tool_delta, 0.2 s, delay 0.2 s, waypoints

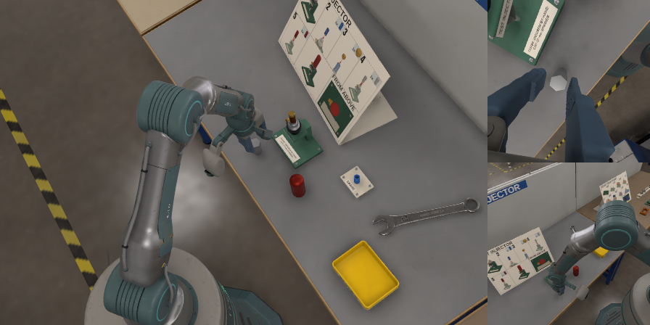R -234 1613 784, 1 100 1, -68 1 -73, 40. Base. Camera 1680, -14 90 41, 99 16 0

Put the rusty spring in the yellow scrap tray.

R508490418499500500497 B499500500
